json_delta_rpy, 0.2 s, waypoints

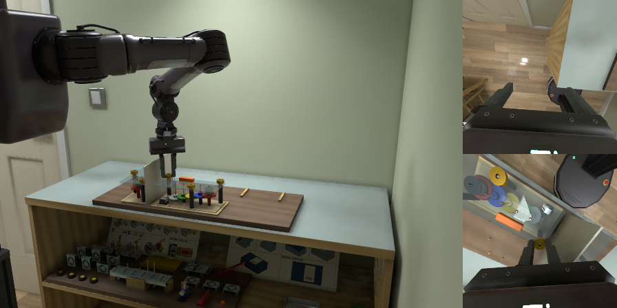R 456 -211 106, 0 0 -100, -57 82 0, 23. L 481 421 290, 0 0 -100, 0 -100 0, 110. Base. Camera -648 -799 497, 92 31 -25, 32 -95 0

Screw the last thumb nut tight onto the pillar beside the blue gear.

{"right": {"position": {"x": -2.0, "y": 0.6, "z": -0.7}, "rotation": {"roll": 0.4, "pitch": 0.3, "yaw": -14.0}, "grip": 0.14}, "left": {"position": {"x": -0.4, "y": 0.2, "z": -0.1}}}
